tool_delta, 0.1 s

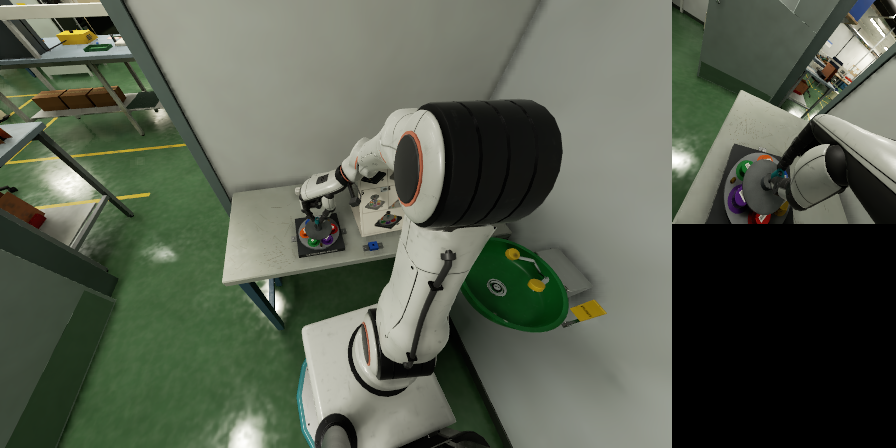R -66 610 496, -6 100 0, -99 -6 16, 2, tips 22 49 176, 23 82 178, 9 64 89, -15 61 79, -31 60 72. Base. Head -16 52. Camera 717, 0 79 61, 100 0 0

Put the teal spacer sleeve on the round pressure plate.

R500499506500500500498t503516495i503484494m500500500r500500500l501500500 B500500500
